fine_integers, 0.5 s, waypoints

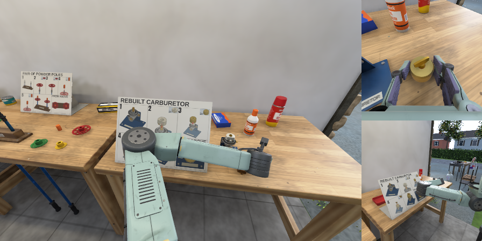R 730 -313 31, 69 -43 -58, -53 -85 0, 53. Base. Head 4 32. Camera 245 6 513, 85 6 -53, 7 -100 0
72956,-31302,3119,24875,-7114,12890,5337,0,0,0,698,5595

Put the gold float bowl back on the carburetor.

73479,-29630,6619,25140,-6627,13034,4423,-1,1,0,693,5595
